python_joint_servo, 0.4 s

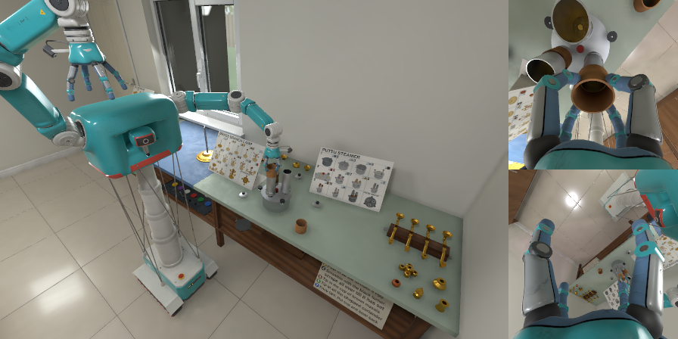R joints 150 55 -107 68 143 -116 -47, 365 -209 787, 0 0 -100, 0 100 0, 126, tips 0 -73 123, 72 0 123, 0 72 123, -72 0 123. L joints 80 56 -92 59 -76 73 5, 573 408 291, 0 0 -100, 98 -20 0, 52, tips 0 32 122, 33 0 122, 0 -34 123, -33 0 123. Torso joints 598. Base. Camera 1148 -481 970, -51 66 -55, 79 61 0
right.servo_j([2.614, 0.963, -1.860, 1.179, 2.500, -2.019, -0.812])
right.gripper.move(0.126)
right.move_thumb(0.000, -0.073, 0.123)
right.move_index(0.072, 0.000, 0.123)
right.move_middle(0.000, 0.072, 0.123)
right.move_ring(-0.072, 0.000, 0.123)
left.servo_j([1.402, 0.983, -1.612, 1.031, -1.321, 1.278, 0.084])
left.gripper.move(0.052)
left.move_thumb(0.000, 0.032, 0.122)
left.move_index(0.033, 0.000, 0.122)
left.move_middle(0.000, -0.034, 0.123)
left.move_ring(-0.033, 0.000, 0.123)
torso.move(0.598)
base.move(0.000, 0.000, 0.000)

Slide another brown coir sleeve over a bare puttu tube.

left.servo_j([1.360, 0.954, -1.614, 1.000, -1.330, 1.238, 0.074])
left.gripper.move(0.037)
left.move_thumb(0.000, 0.005, 0.109)
left.move_index(-0.005, -0.001, 0.102)
left.move_middle(0.000, 0.005, 0.102)
left.move_ring(0.005, -0.001, 0.102)
